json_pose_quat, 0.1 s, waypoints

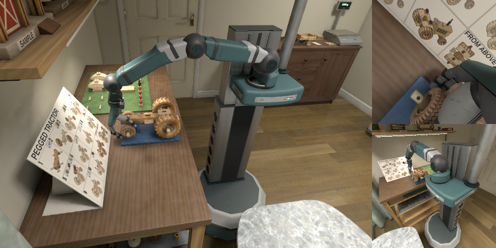R 95 -630 902, 0 59 -80, 0 -80 -59, 70, tips 15 5 125, 25 90 126, 7 89 125. Base. Camera 951 -553 1560, -78 18 -59, 19 98 4
{"arm": {"position": [0.095, -0.630, 0.902], "rotation": [0.313, -0.950, -0.001, 0.000], "gripper": 0.070, "thumb": [0.015, 0.005, 0.125], "index": [0.025, 0.090, 0.126], "middle": [0.007, 0.089, 0.125]}, "base": [0.000, 0.000, 0.000]}

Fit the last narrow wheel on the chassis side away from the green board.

{"arm": {"rotation": [0.312, -0.950, -0.001, 0.002], "gripper": 0.085, "thumb": [0.015, -0.003, 0.125], "index": [0.025, 0.098, 0.125], "middle": [0.007, 0.097, 0.125]}}
